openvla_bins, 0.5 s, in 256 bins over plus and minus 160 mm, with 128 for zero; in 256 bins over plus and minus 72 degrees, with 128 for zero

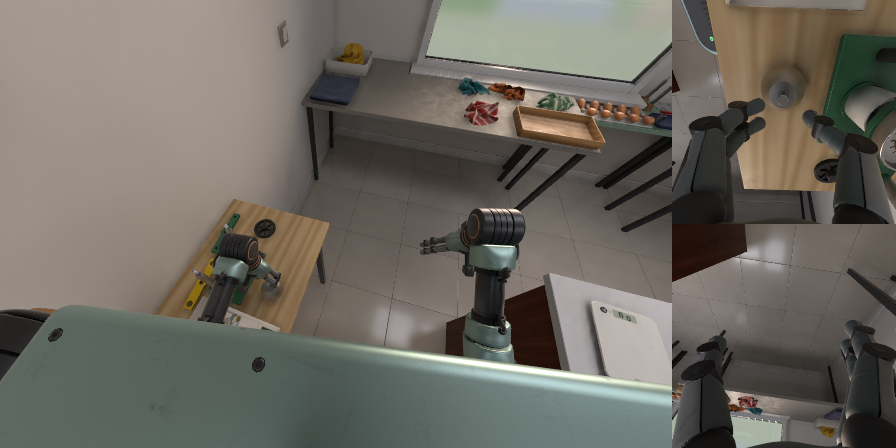R 328 74 639, 15 29 95, -98 -5 17, 126, tips 0 -75 146, 12 74 147, -12 74 147. L -239 184 753, 0 53 85, -96 -25 16, 41, tips 0 30 146, 12 -29 147, -12 -29 146. Base. Camera 843, 0 -53 -85

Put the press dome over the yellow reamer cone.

128 128 128 128 128 128 255 128 128 128 128 128 128 128 128 128 127 133 130 128 128 128 83 128 128 128 128 128 128 128 128 128 128 128 128
